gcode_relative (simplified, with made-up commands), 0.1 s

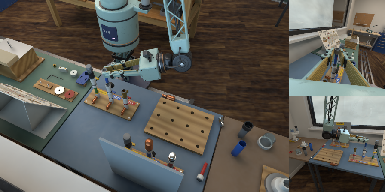R 621 320 254, 35 -90 -26, -93 -36 -1, 24. Base. Camera 1170 773 977, -54 -27 -80, -42 91 -2

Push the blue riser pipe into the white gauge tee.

G91 G1 X0.0 Y0.0 Z-2.9 A0.0 B0.0 C0.0 S0.0
